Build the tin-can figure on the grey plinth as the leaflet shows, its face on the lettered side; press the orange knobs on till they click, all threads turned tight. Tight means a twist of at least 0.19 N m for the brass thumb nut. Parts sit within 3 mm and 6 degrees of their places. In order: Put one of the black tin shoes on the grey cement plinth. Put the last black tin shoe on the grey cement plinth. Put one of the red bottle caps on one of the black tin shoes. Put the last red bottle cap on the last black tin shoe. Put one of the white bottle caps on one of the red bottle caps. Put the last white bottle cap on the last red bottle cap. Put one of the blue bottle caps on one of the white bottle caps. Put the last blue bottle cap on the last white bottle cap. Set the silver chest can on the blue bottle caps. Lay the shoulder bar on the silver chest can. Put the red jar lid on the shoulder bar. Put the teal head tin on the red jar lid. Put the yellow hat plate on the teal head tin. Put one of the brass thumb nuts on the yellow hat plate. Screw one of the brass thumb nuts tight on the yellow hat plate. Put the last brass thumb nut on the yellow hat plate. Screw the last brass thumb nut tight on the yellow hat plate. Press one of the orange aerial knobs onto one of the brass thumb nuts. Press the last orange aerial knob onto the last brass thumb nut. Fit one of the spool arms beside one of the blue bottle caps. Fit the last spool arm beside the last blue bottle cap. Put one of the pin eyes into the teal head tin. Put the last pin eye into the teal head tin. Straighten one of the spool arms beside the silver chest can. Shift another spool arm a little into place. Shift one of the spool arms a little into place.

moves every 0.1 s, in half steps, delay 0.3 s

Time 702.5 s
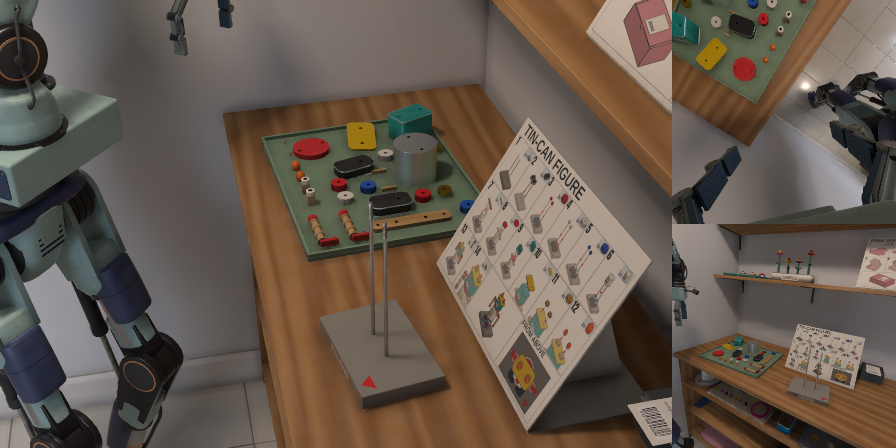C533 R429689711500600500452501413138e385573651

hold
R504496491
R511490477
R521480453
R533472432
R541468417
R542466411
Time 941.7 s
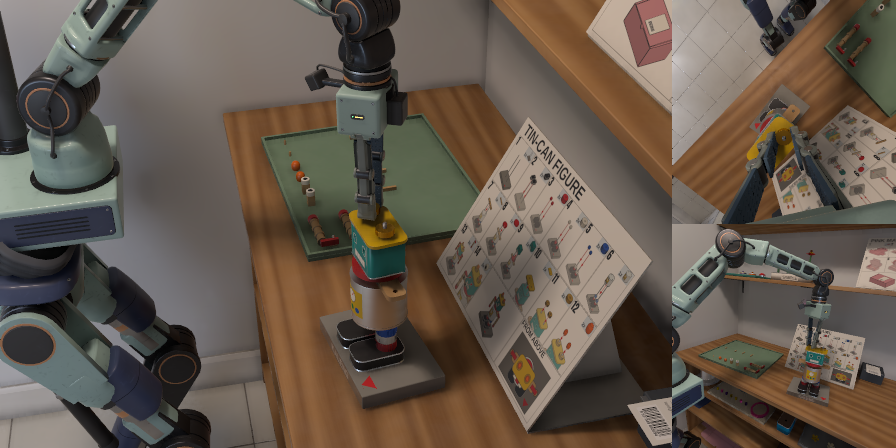C533 R505687555501600500526500596026e437606610

R500500500500396500500e485492479
R500500500500394500500
R499500498500394500500
R500500500500394500500
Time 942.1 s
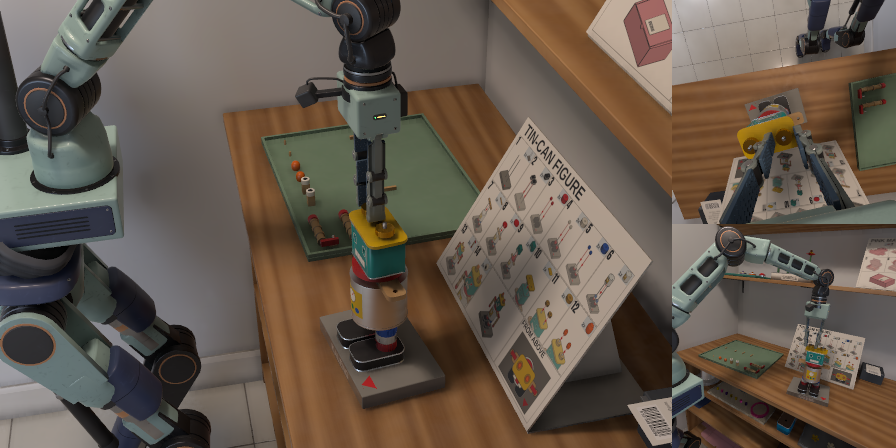C533 R505687555501600500462500593034e435605607

R500500500500396500500
R500500500500396500500
R500500500500394500500
R500500500500396500500
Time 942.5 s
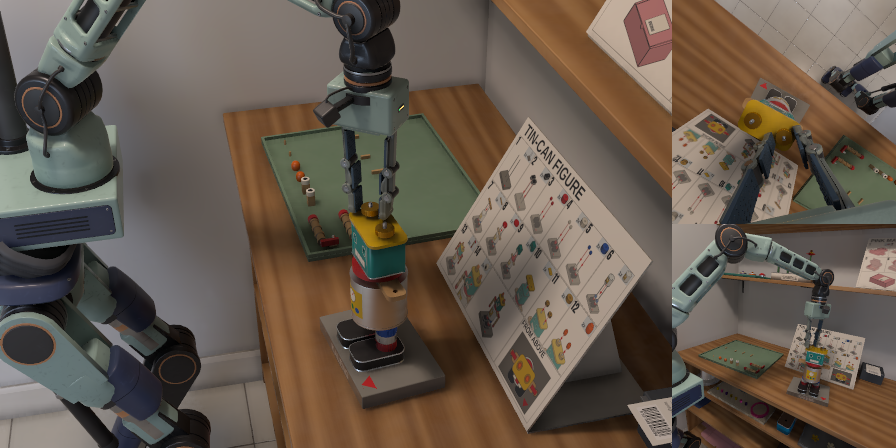C533 R505687555501600500407501537034e433603603

R500500500500394500500
R500500500500394500500
R500500500500396500500
R500500500500394500500
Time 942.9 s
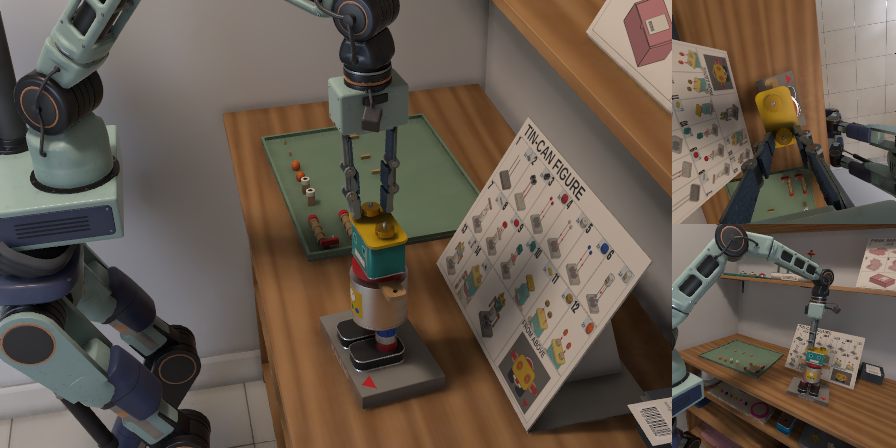C533 R505687555501600500408501461034e431603599

R500500500500396500500
R500500500500396500500
R500500500500394500500
R500500500500394500500
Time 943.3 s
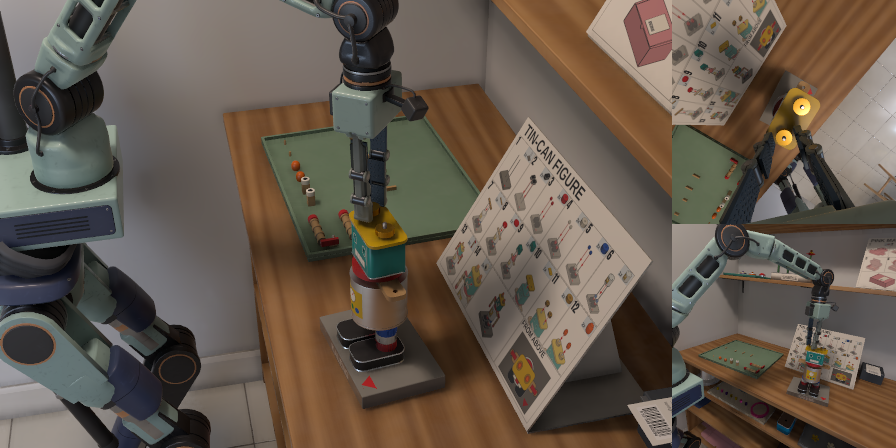C533 R505687554501600500463500407034e429603596

R500500500500394500500
R500500500498396501500
R500500500498396501500
R500500500500394500500e490506476
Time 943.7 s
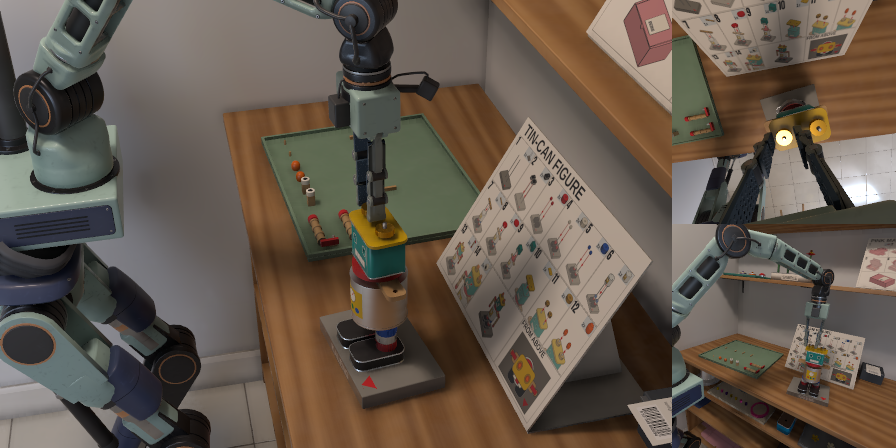C533 R505687555501600500530500405034e427603592

R500500500500394500500
R499500498500394500500
R501500502500394500500
R500502500500396500500
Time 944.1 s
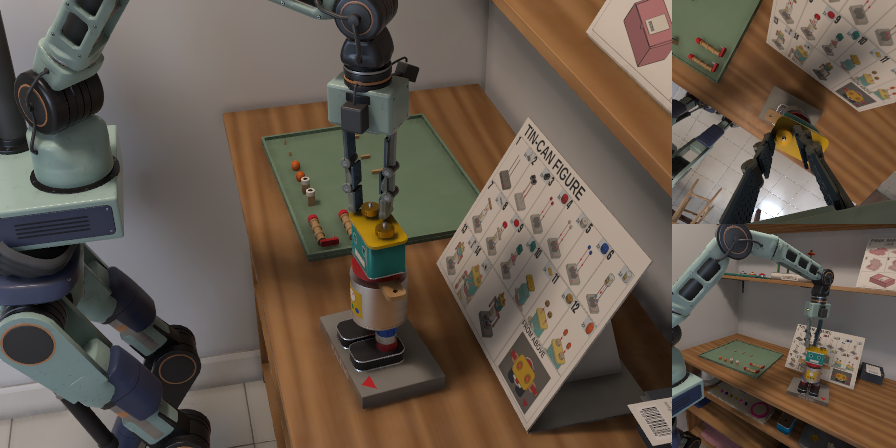C533 R505687555501600499593499463034e425604589

R500500500500398500500
R500500500500414500500
R500500500500442500481
R500500500500488500500
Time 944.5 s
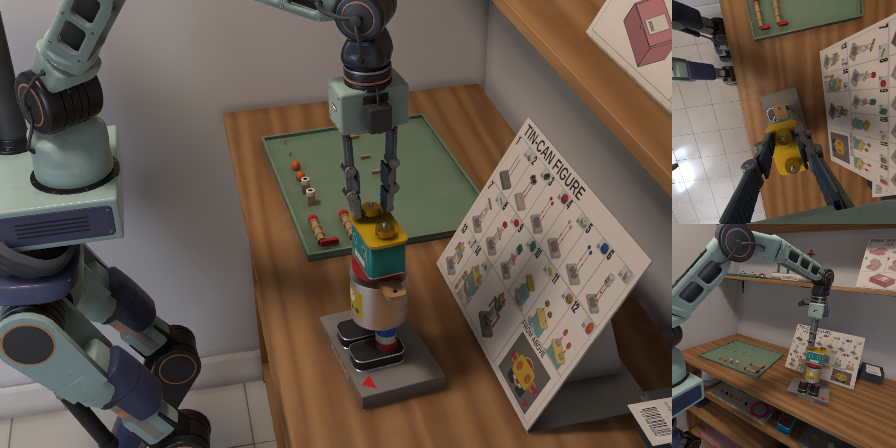C533 R505687555501600499592499540034e423605584

R500500500500538500500
R500500500500574500500
R500500500500596500500
R500500500500604500500
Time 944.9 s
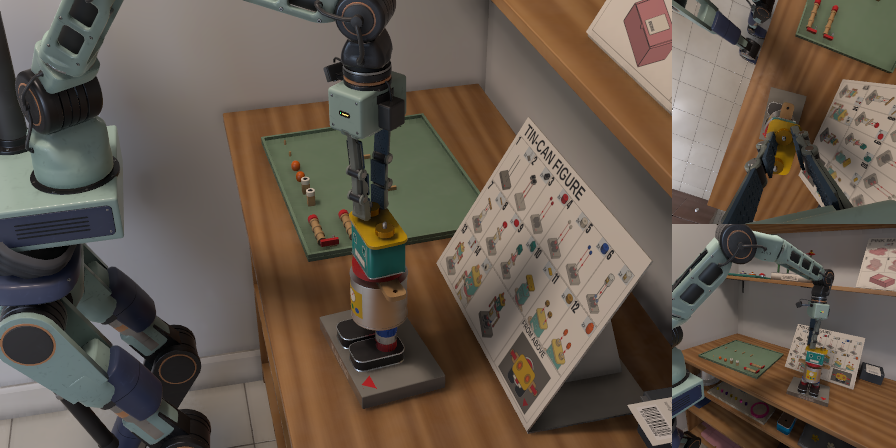C533 R505687554501600500568500573025e422605582

R500500500500606500500
R500500500500604500500
R500500500500608500500
R500500500500606500500
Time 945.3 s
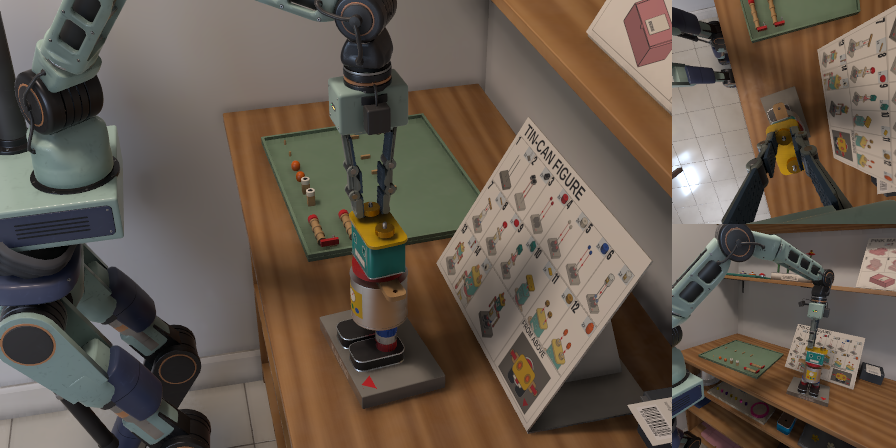C533 R505687554501600500599499517024e424604586

R500500500500604500500
R500500500500604500500
R500500500500606500500e505498511
R500500500500604500500
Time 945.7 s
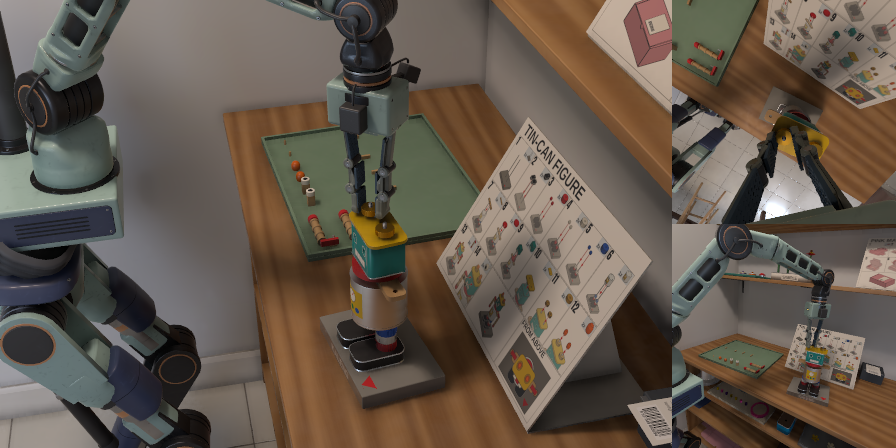C533 R505687554501600500581499442024e426603590

R500500500500606500500
R500500500500604500500
R500500500500606500500
R500500500500606500500
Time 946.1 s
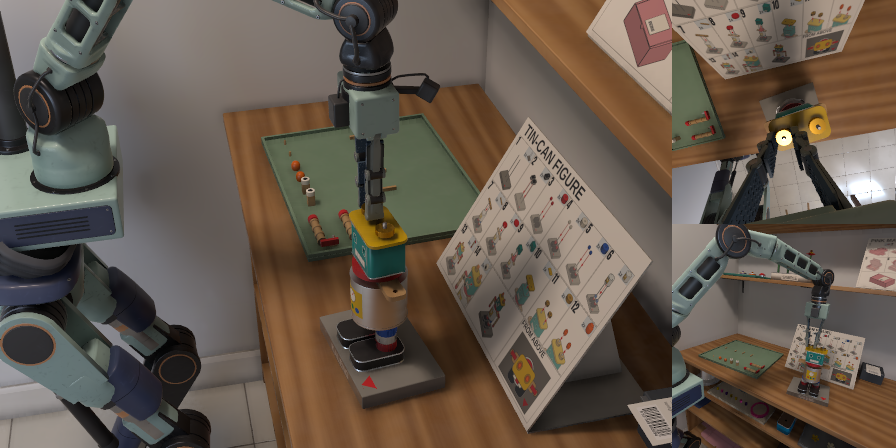C533 R505687554501600500516500401024e427603593

R500500500500606500500
R500500500500604500500
R500500500500604500500
R500500500500604500500
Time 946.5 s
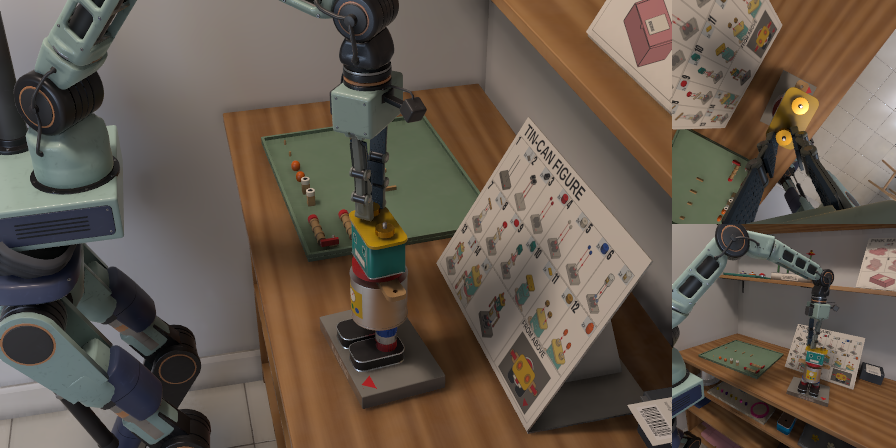C533 R505687555501600500450500413024e429603597

R500500500500604500500
R500500500500604500500
R500500500500604500500
R500500500500604500500
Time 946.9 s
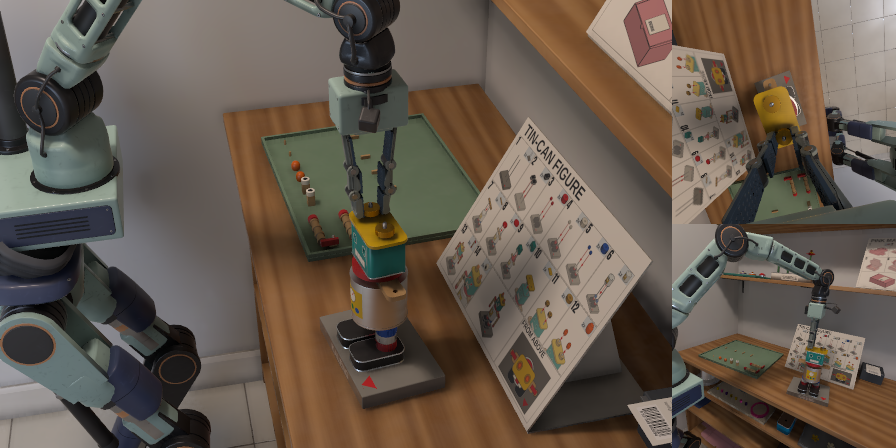C533 R505687555501600500401501484024e431603601

R500500500500606500500
R500500500500606500500
R500500500500606500500e506502512
R500500500500604500500
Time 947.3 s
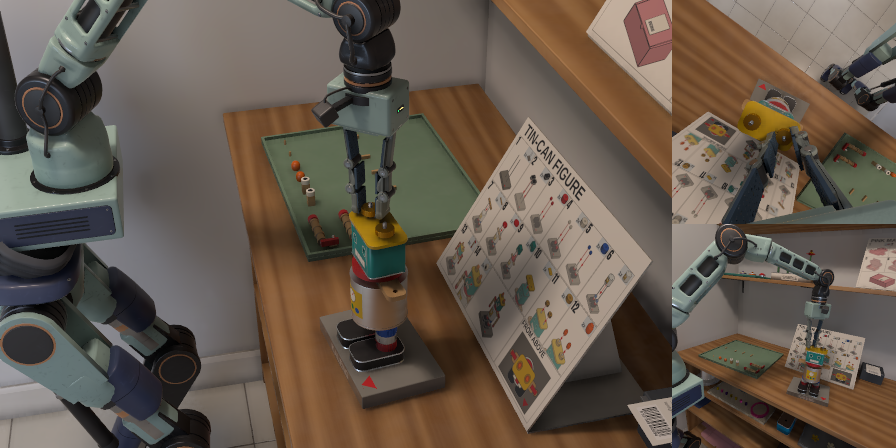C533 R505687554501600500419501558024e434604604

R500500500500600500500
R500500500500588500500
R500500500500566500500
R500500500500534500500
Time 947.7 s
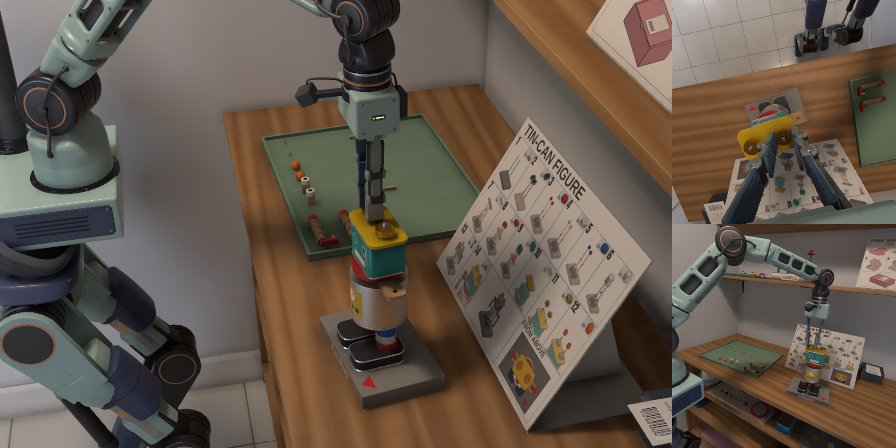C533 R505687554501600500483500599024e436605607

hold
R500500500500502500500
hold
hold
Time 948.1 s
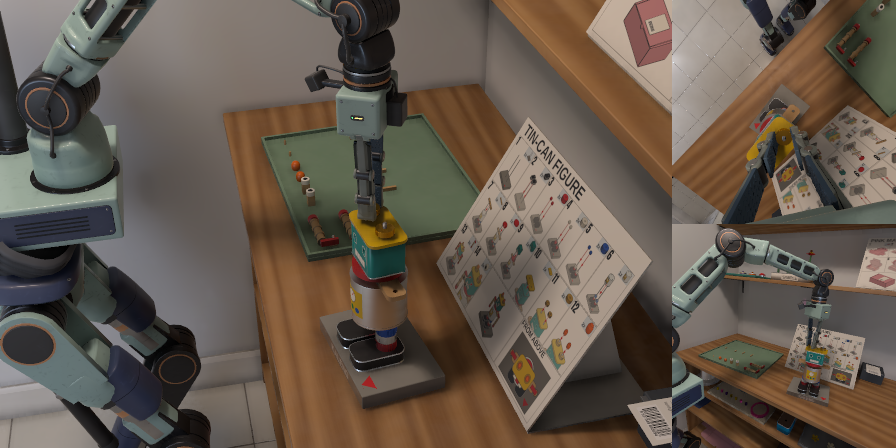C533 R505687554501600500532499595024e437605610

R500500500498476501510
R500500500498448501500
R500500500500422500500
R500500500501404502500
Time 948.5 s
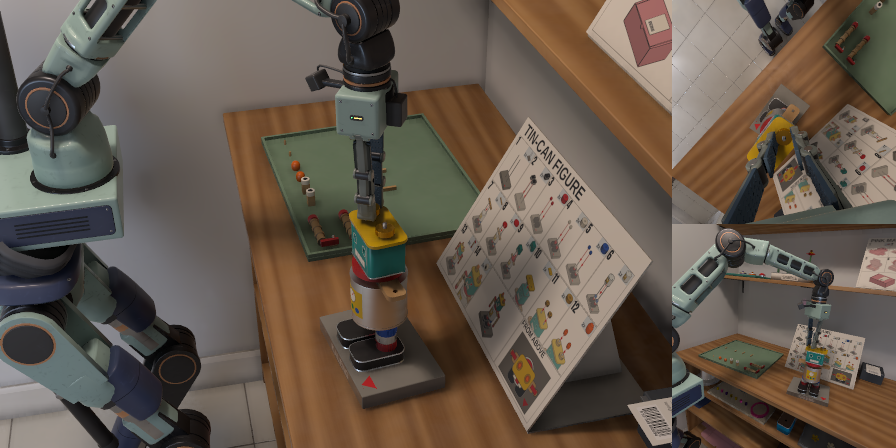C533 R505687554501600500533499594024e437605610

R500500500500396500500
R500500500500394500500
R498498501500396500500
R500500500500394500500
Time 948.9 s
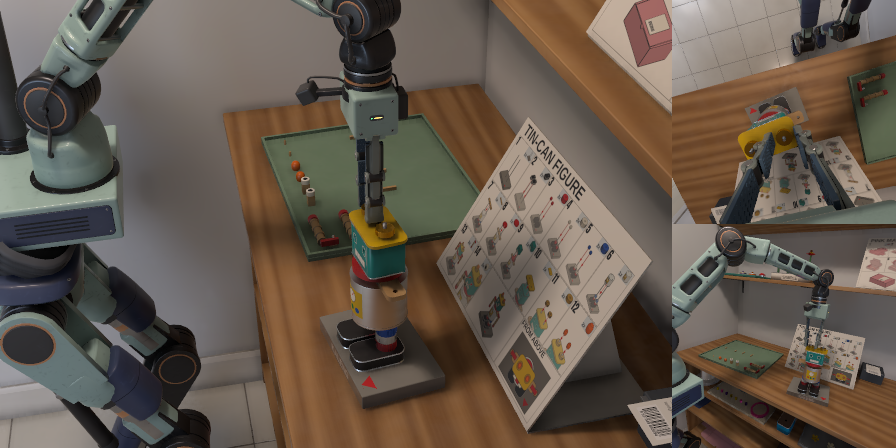C533 R505687555500600500470500595034e436605607

R500500500500394500500
R500500500501394502500
R500500500501394502500
R500500500500396500500
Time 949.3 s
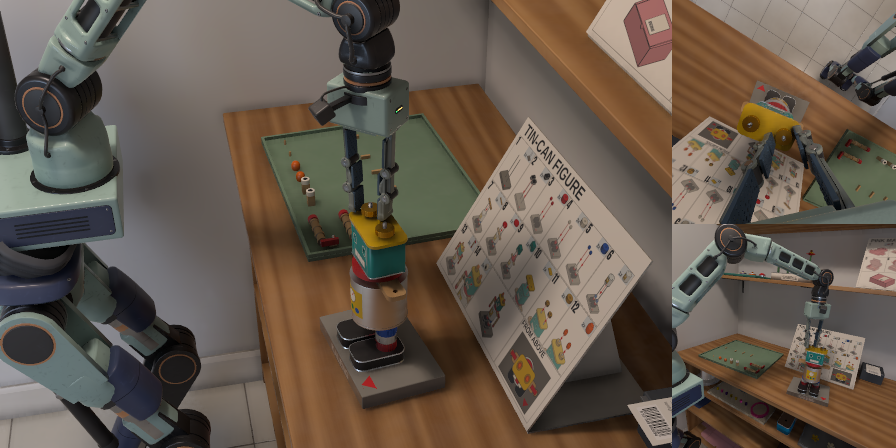C533 R505687555501600499417501555034e433603604

R500500500502394499500
R500500500500396500500
R502500499500396500500
R500500500500396500500
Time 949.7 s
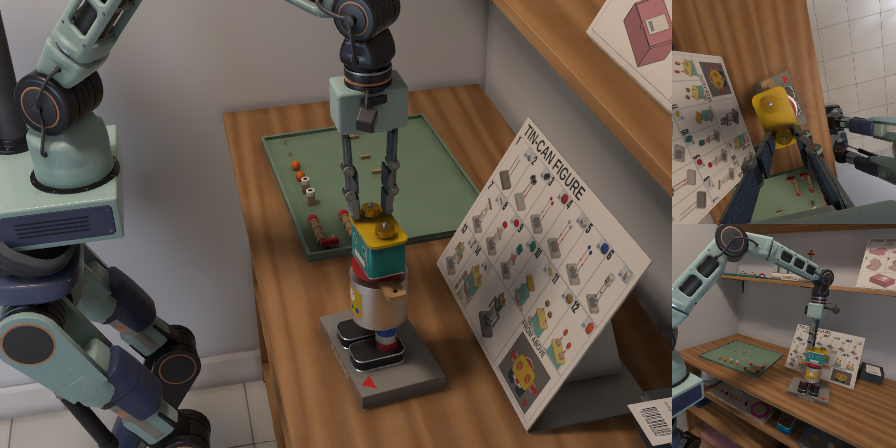C533 R505687555501600500405500469034e431603600

R500500500500396500500
R500500500500394500500
R500500500500396500500
R500500500500394500500
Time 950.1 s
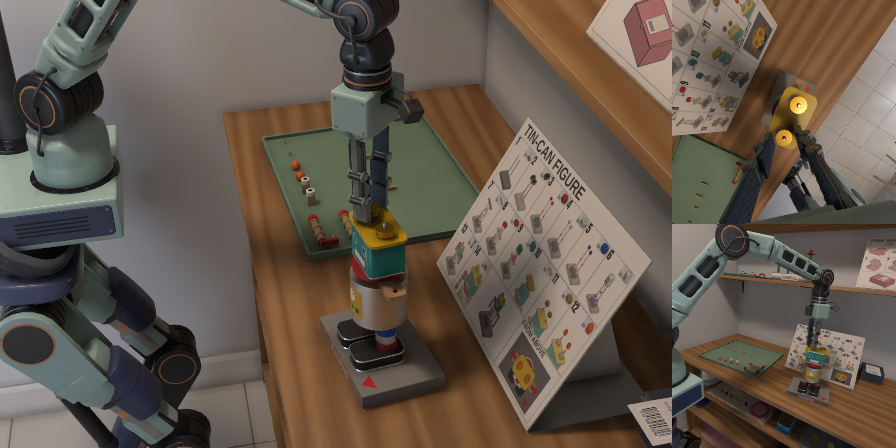C533 R505687555501600500445500416034e429603597

R500500500500396500500e490502476
R500500500500396500500
R499500498500396500500
R500500500500394500500
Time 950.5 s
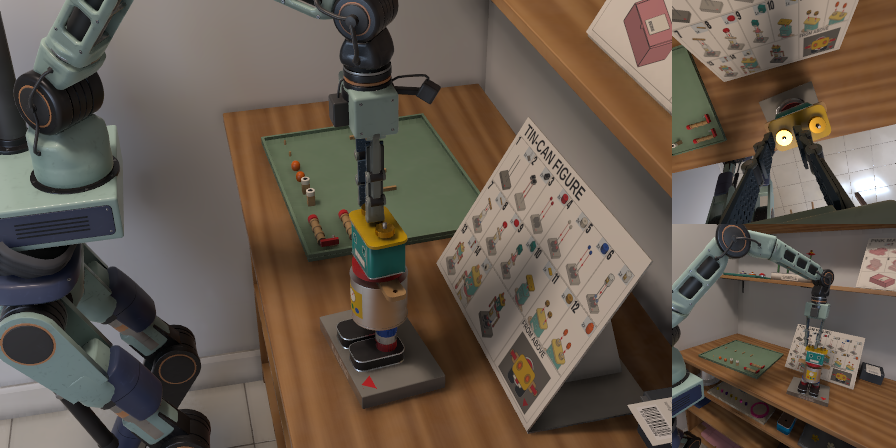C533 R505687555501600500531499405034e427603594

R500500500500394500500
R500500500500396500500
R500500500500394500500
R500500500500396500500
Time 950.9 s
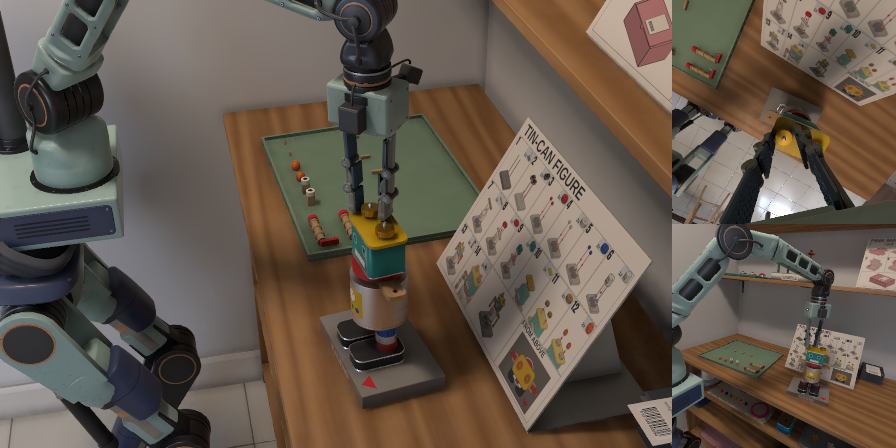C533 R505687554501600500589499454034e425603589

R500500500500396500500
R500500500500398500500
R500500500500414500500
R500500500500438500481
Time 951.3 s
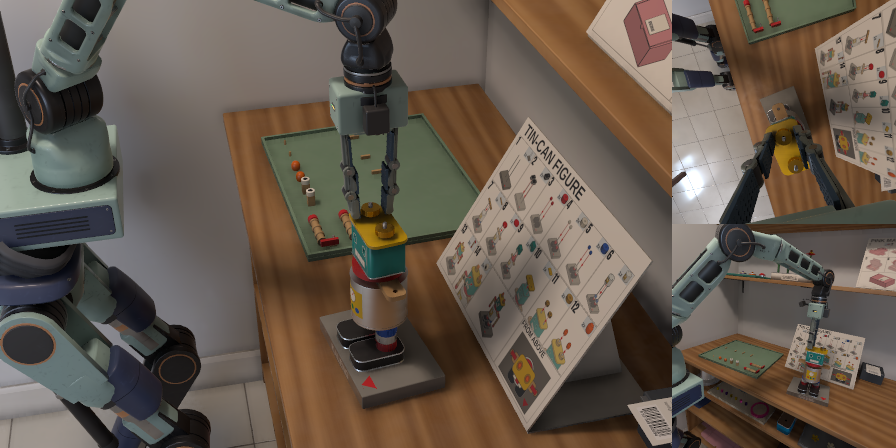C533 R505687554501600500595500531034e424604585

R500500500500488500500
R500502500500538500500
R500500500500576500500
R500500500500596500500
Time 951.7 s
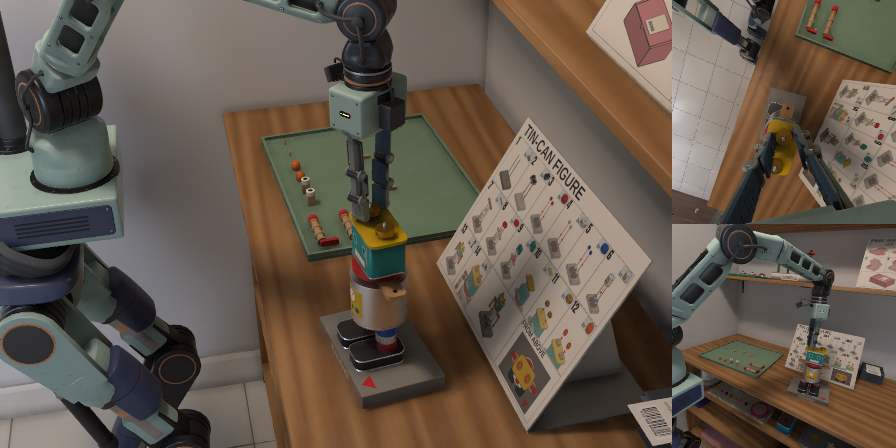C533 R505687555500600500566500575031e423605582

R500500500500602500500
R500500500498604501500
R500500500498608501500
R500500500500606500500
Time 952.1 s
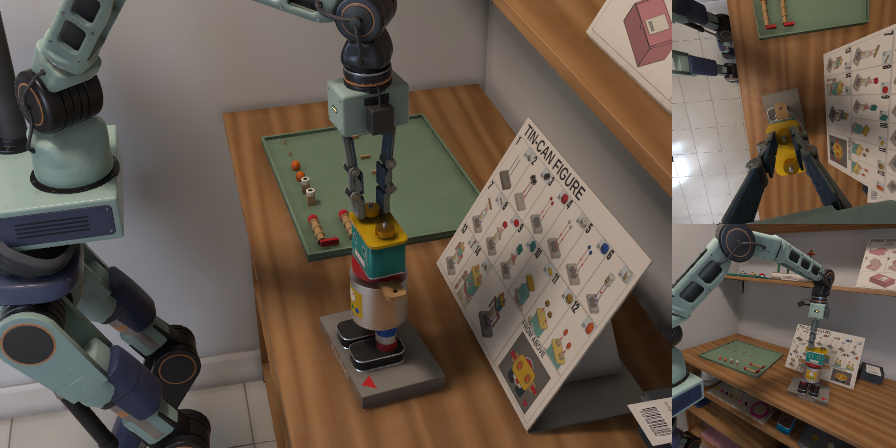C533 R505687554501600500596499528025e423604585

R500500500500606500500e505498511
R500500500500606500500
R500500500500604500500
R500500500500604500500
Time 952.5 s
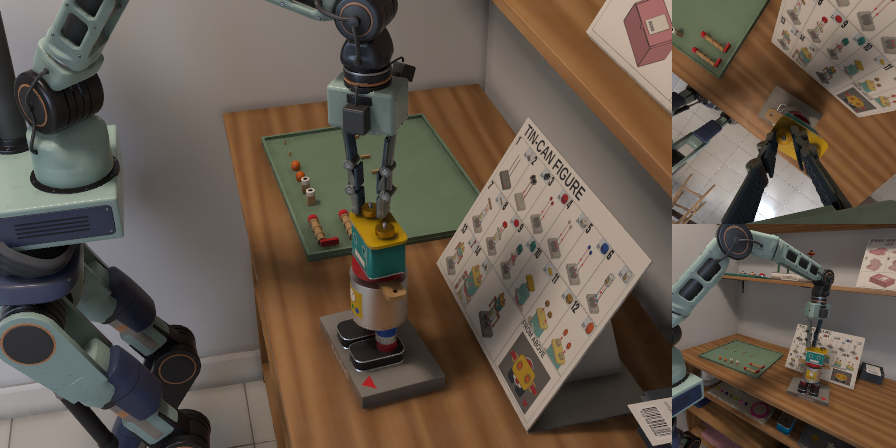C533 R505687554501600500587499451024e425603589

R500500500500606500500
R500500500500608500500
R500500500500606500500
R500500500500604500500
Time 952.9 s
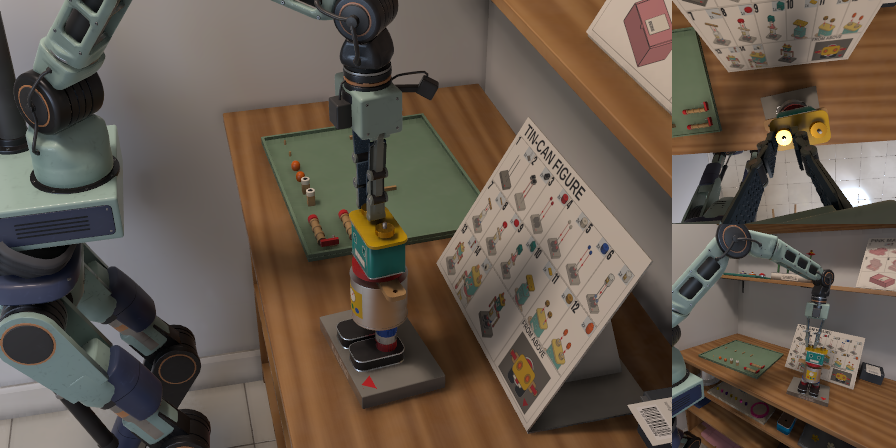C533 R505687554501600500528500404024e427603592

R500500500500606500500
R500500500500606500500
R500500500500606500500
R500500500500604500500
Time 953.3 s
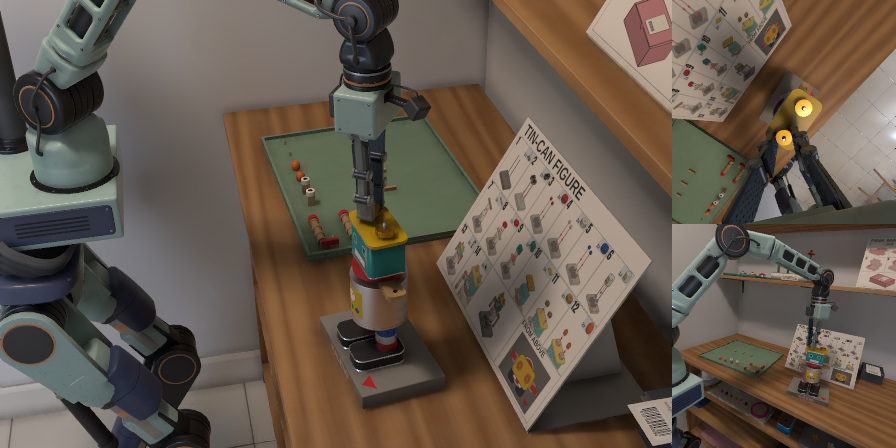C533 R505687554501600500460500409024e429603596

R500500500500604500500
R500500500500606500500
R500500500500604500500
R500500500500604500500
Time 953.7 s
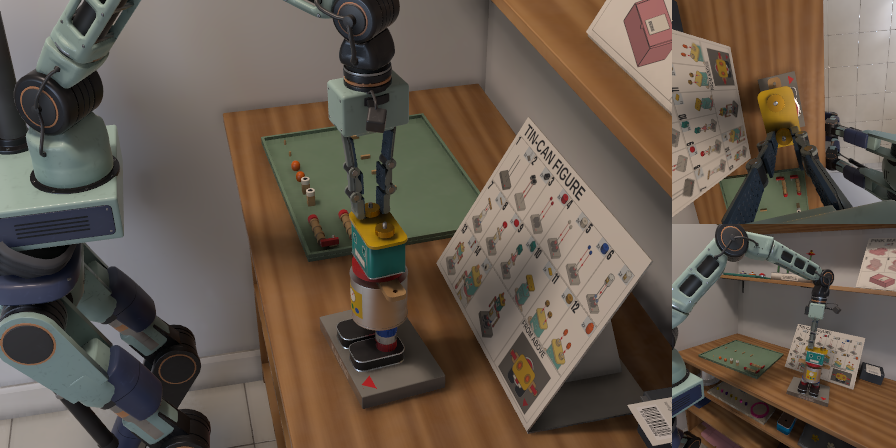C533 R505687554501600500403501474024e431603600

R500500500500606500500
R500500500500606500500e506502512
R500500500500606500500
R500500500500606500500
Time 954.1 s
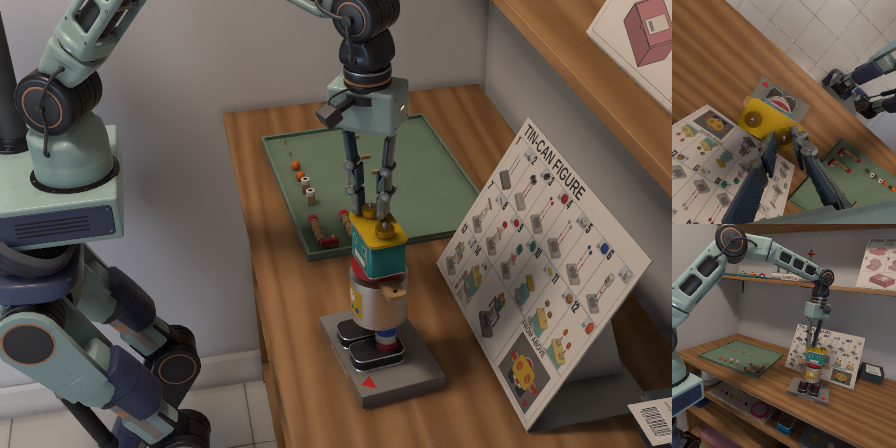C533 R505687554501600500413501550024e433603603

R500500500498604501500
R500500500498604501500
R500500500500586500500
R500500500500564500500
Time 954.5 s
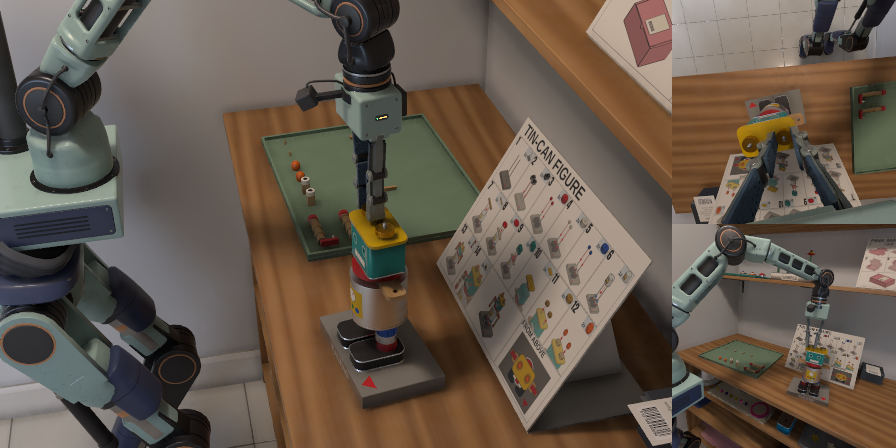C533 R505687554501600500464500593024e435604606

R500500500500536500500
hold
hold
R500500500500476500510
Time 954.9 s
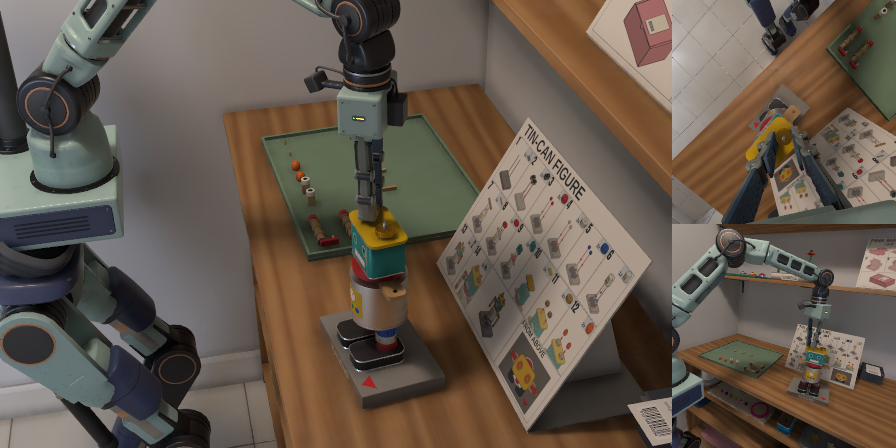C533 R505687554501600500531500595024e437605610

R500500500500450500500
R500500500500424500500
R500500500500408500500
R500500500500402500500
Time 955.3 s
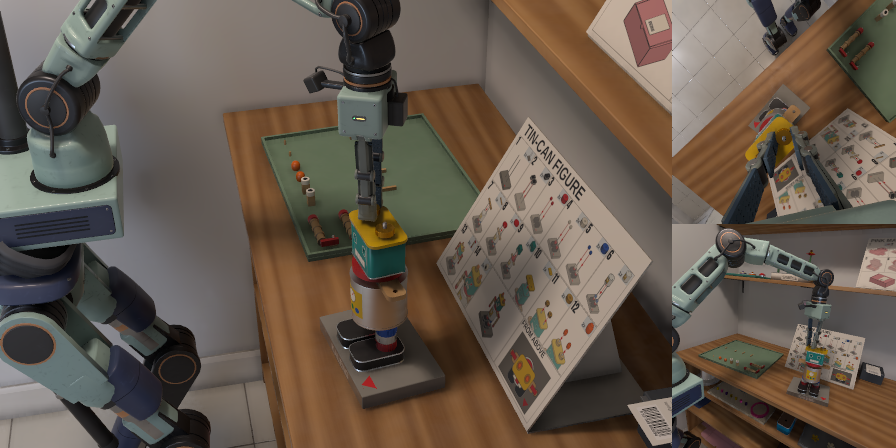C533 R505687555501600500521500598027e437605609

R500500500500398500500
R500500500500396500500
R500500500500398500500
R500500500500398500500
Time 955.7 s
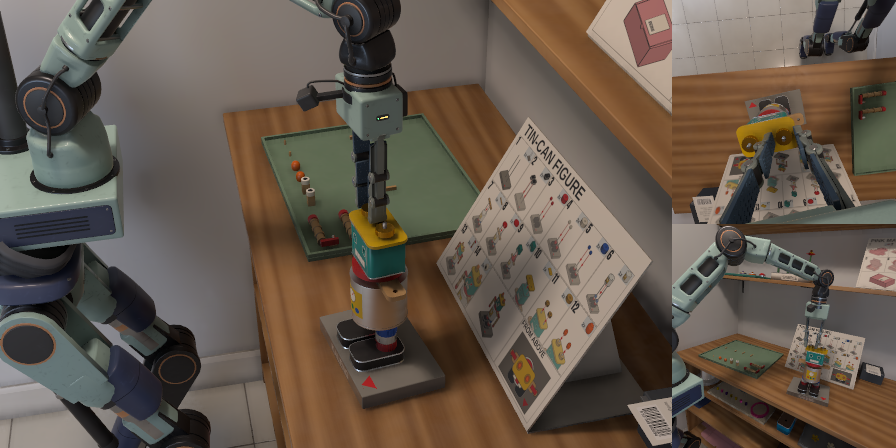C533 R505687555501600500455500589034e435604607

R500500500500398500500
R500500500500396500500
R500500500500398500500
R500500500500398500500
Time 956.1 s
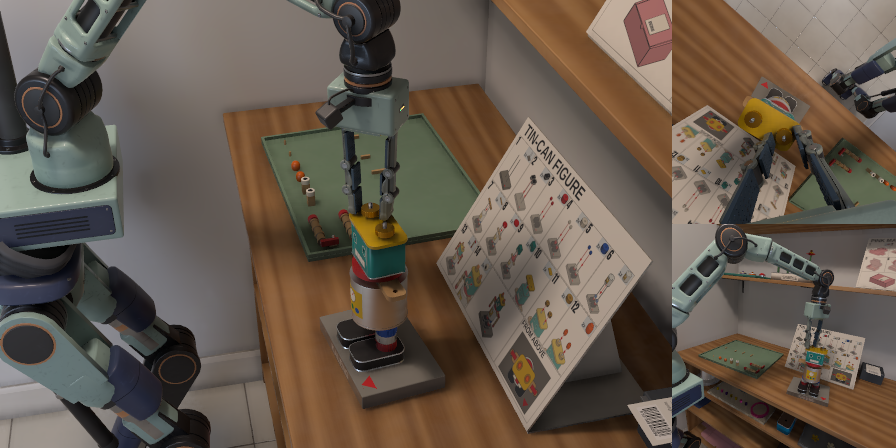C533 R505687555501600500406501533034e433603603

R500500500500396500500
R500500500500396500500
R500500500500396500500
R500500500500400500500
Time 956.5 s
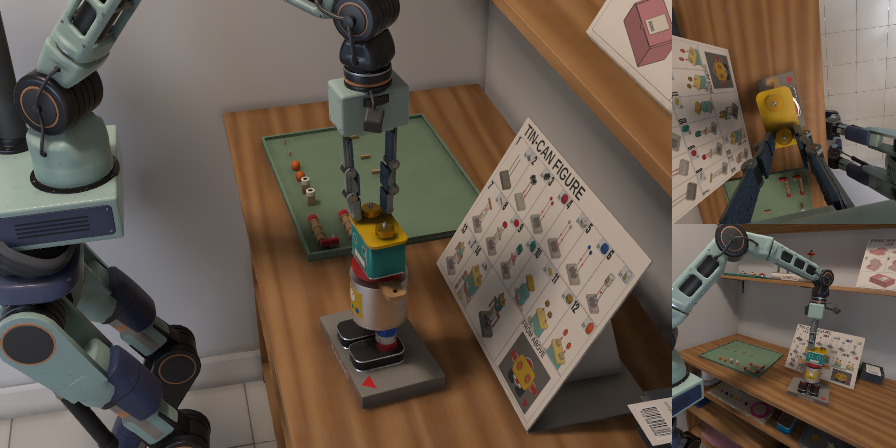C533 R505687555501600500409501459034e431603600

R500500500500400500500e488502477
R500500500501398502500
R499500498501400502500
R500500500500416500500
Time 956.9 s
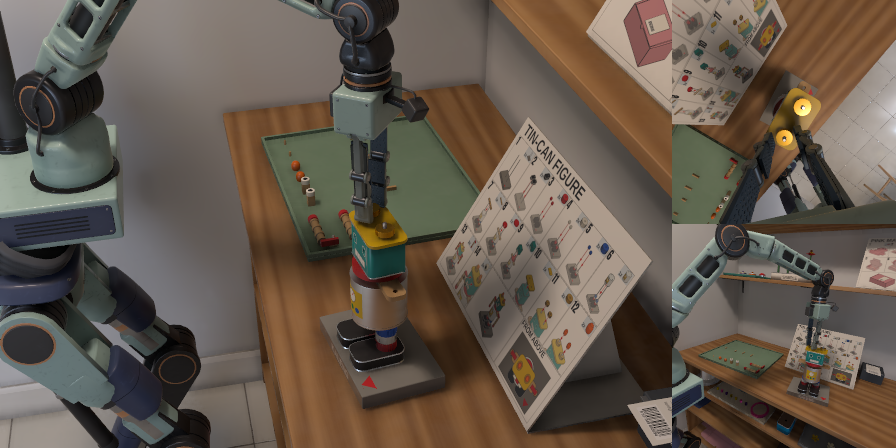C533 R505687555501600499463500407034e429603597

R500500500499442498481
R500500500500488500500
R501500502500536500500
R501500502500574500500
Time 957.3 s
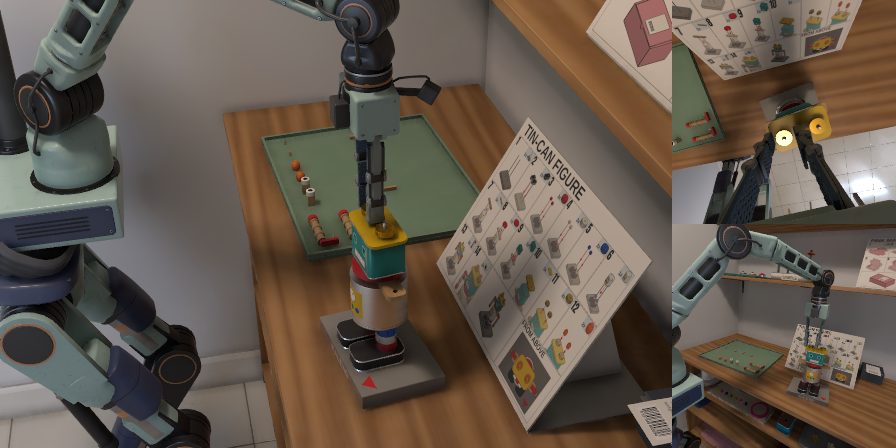C533 R505687554501600500529500404034e427603592

R500500500500594500500
R500500500500602500500
R500500500500604500500
R500500500500602500500
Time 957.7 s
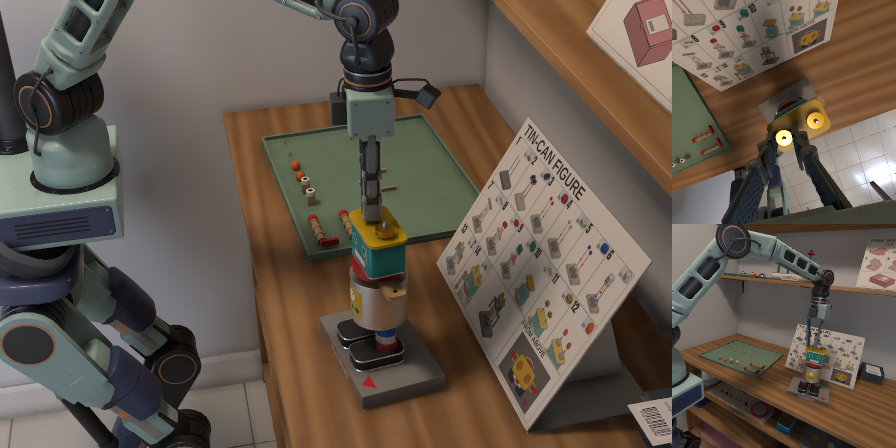C533 R505687554501600500497500400024e428603594

R500500500500602500500
R500500500500602500500
R500500500500604500500
R500500500500600500500
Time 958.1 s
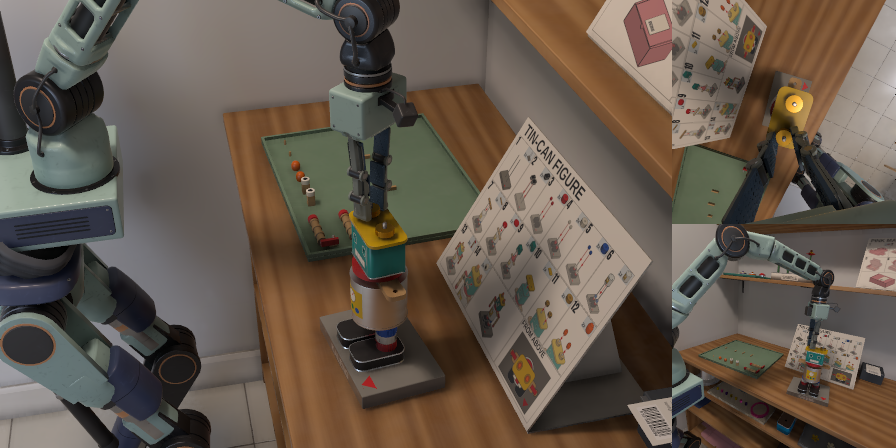C533 R505687554501600500435500424024e430603597

R500500500500602500500
R501500502500604500500
R501500502500598500500
R500500500500486500500
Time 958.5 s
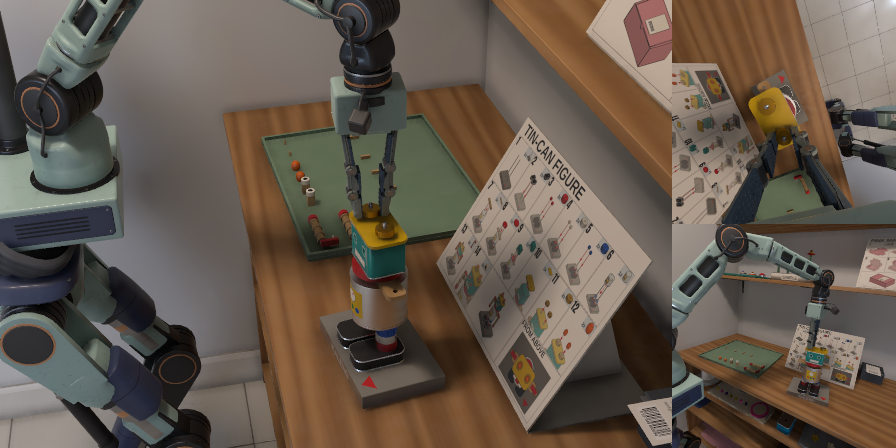C533 R505687554501600500401501489024e432603601

hold
hold
hold
hold
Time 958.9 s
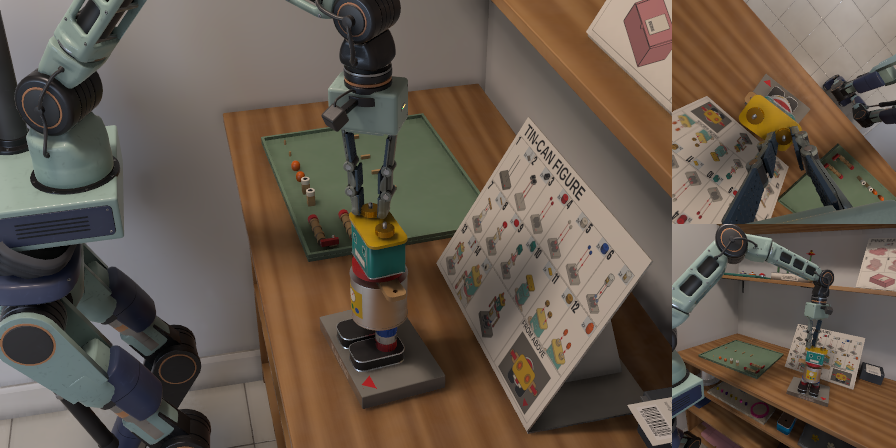C533 R505687555501600500403501523024e433604603

R500500500500512500500
R499500498500524500500
R499500498500530500500
R500500500500528500500
R500500500500522500500
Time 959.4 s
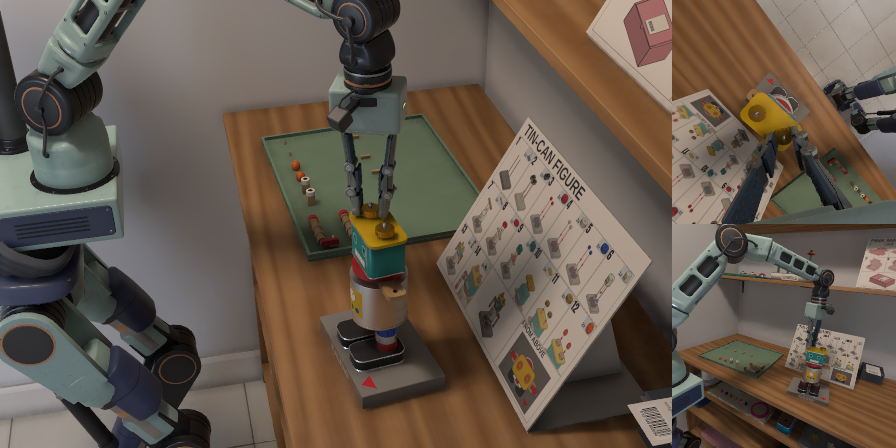C533 R505687555501600500403501525024e433604602

R500500500500516500500
R500500500500512500500
R500500500500510500500
R500500500500510500500
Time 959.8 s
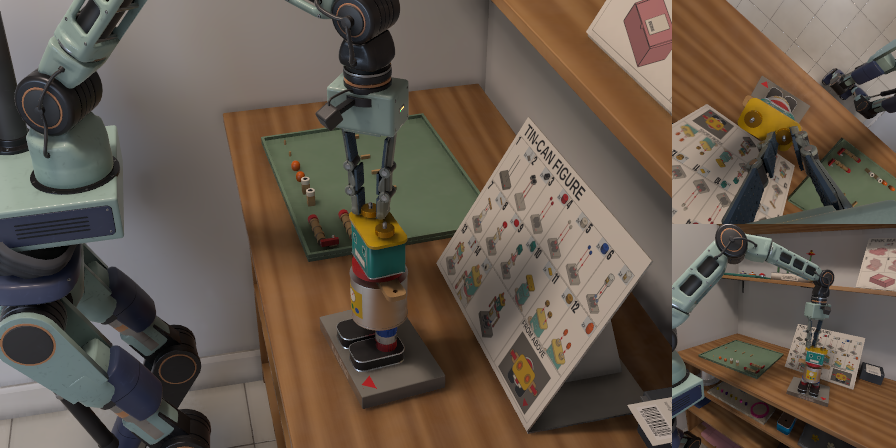C533 R505687555501600500410501543024e433604603

R500500500500512500500
R500500500500512500500
R500500500500510500500
R500500500500510500500
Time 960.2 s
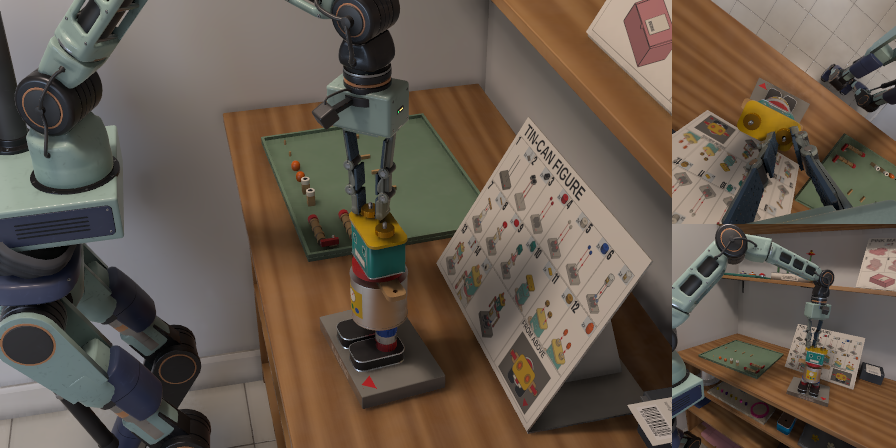C533 R505687554501600500413501549024e433604604

R500500500500512500500
R500500500500512500500
R500500500500496500500
hold
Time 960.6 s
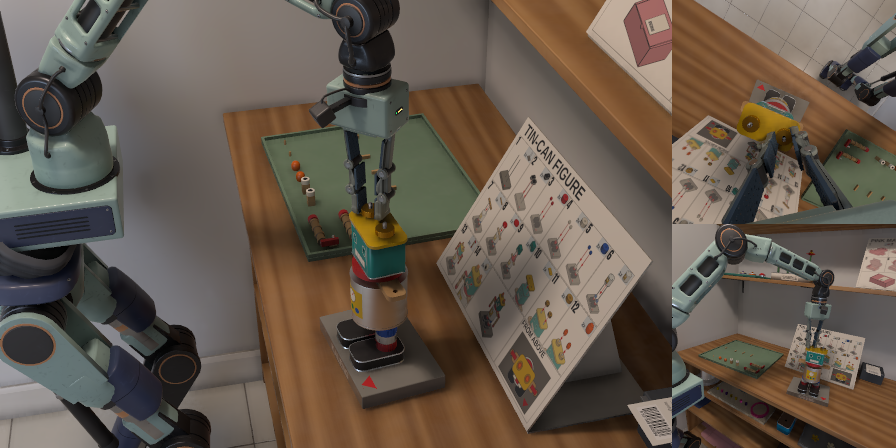C533 R505687554501600501417501555024e434604604

hold
R500500500500500500500
hold
R500500500500504500500
